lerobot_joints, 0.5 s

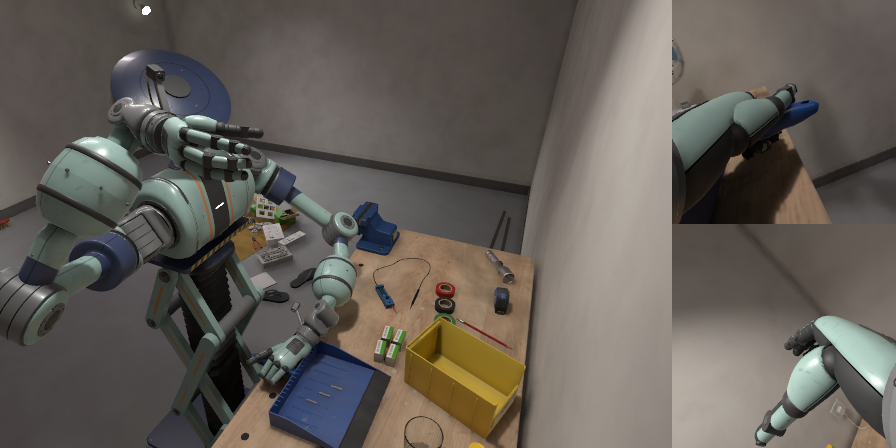R joints 123 65 -58 122 -126 94 -46, 464 -312 709, 90 41 -11, 42 -90 11, 96, tips 15 -12 123, 21 106 124, 4 106 125, -13 107 122. L joints 55 17 -92 91 115 -33 -48, 332 -161 -4, -37 -38 -85, 1 91 -41, 0, tips 64 -96 79, 22 -56 86, 5 -49 77, -12 -53 83. Torso joints 479. Camera 809 -786 920, -35 78 -51, 91 41 0
{"right_j1.pos": 123.5, "right_j2.pos": 65.1, "right_j3.pos": -58.1, "right_j4.pos": 122.1, "right_j5.pos": -126.2, "right_j6.pos": 93.7, "right_j7.pos": -46.0, "right_grip.pos": 100, "right_thumb_x.pos": 14.9, "right_thumb_y.pos": -12.0, "right_thumb_z.pos": 123.1, "right_index_x.pos": 21.1, "right_index_y.pos": 105.6, "right_index_z.pos": 124.2, "right_middle_x.pos": 3.9, "right_middle_y.pos": 106.3, "right_middle_z.pos": 125.3, "right_ring_x.pos": -12.5, "right_ring_y.pos": 106.7, "right_ring_z.pos": 121.6, "left_j1.pos": 55.3, "left_j2.pos": 17.1, "left_j3.pos": -92.5, "left_j4.pos": 91.3, "left_j5.pos": 114.9, "left_j6.pos": -32.5, "left_j7.pos": -48.2, "left_grip.pos": 0, "left_thumb_x.pos": 64.5, "left_thumb_y.pos": -95.8, "left_thumb_z.pos": 79.1, "left_index_x.pos": 22.1, "left_index_y.pos": -55.9, "left_index_z.pos": 86.2, "left_middle_x.pos": 5.1, "left_middle_y.pos": -49.0, "left_middle_z.pos": 77.3, "left_ring_x.pos": -12.1, "left_ring_y.pos": -53.1, "left_ring_z.pos": 83.4, "t1.pos": 479.0}

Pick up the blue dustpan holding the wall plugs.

{"right_j1.pos": 123.6, "right_j2.pos": 65.0, "right_j3.pos": -58.1, "right_j4.pos": 122.1, "right_j5.pos": -126.2, "right_j6.pos": 93.8, "right_j7.pos": -46.0, "right_grip.pos": 100, "right_thumb_x.pos": 14.9, "right_thumb_y.pos": -12.0, "right_thumb_z.pos": 123.1, "right_index_x.pos": 21.1, "right_index_y.pos": 105.6, "right_index_z.pos": 124.3, "right_middle_x.pos": 3.9, "right_middle_y.pos": 106.3, "right_middle_z.pos": 125.3, "right_ring_x.pos": -12.6, "right_ring_y.pos": 106.7, "right_ring_z.pos": 121.6, "left_j1.pos": 60.3, "left_j2.pos": 17.0, "left_j3.pos": -93.3, "left_j4.pos": 97.1, "left_j5.pos": 108.7, "left_j6.pos": -28.4, "left_j7.pos": -45.5, "left_grip.pos": 0, "left_thumb_x.pos": 64.5, "left_thumb_y.pos": -95.6, "left_thumb_z.pos": 79.3, "left_index_x.pos": 22.2, "left_index_y.pos": -52.1, "left_index_z.pos": 82.1, "left_middle_x.pos": 5.1, "left_middle_y.pos": -47.9, "left_middle_z.pos": 73.2, "left_ring_x.pos": -12.1, "left_ring_y.pos": -50.3, "left_ring_z.pos": 77.7, "t1.pos": 478.7}
